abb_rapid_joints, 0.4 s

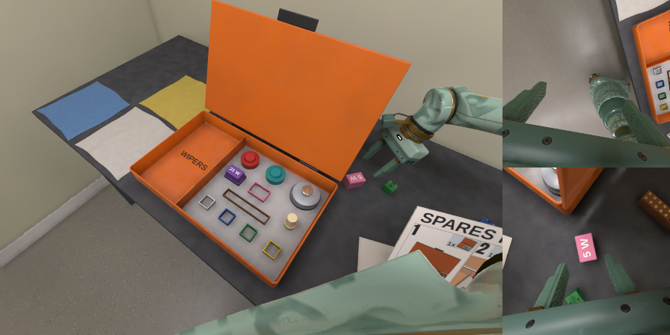R joints 44 78 -64 86 -94 73 71, 386 -461 93, 4 37 -93, 100 -8 1, 52. L joints 122 64 -100 100 150 -128 83, 438 364 401, 0 0 -100, 0 -100 0, 110. Torso joints 391. Base. Head -17 54. Camera 118 -22 618, 56 -17 -81, -29 -96 0
T_ROB_R: MoveAbsJ [44.1,78.3,-64.5,85.9,-94.1,73.1,70.5], vmax, fine, tool0;
T_ROB_R: g_MoveTo 52.3;
T_ROB_L: MoveAbsJ [121.7,63.8,-99.7,100.2,150.1,-128.1,82.7], vmax, fine, tool0;
T_ROB_L: g_MoveTo 110.0;
Set_torso [391.1];
Set_base [0.0,0.0,0.0];
Set_head [-17.1,54.4];

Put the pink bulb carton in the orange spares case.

T_ROB_R: MoveAbsJ [43.6,77.4,-64.7,85.5,-94.3,71.9,71.0], vmax, fine, tool0;
Set_base [0.2,0.1,0.0];
Set_head [-17.0,54.4];
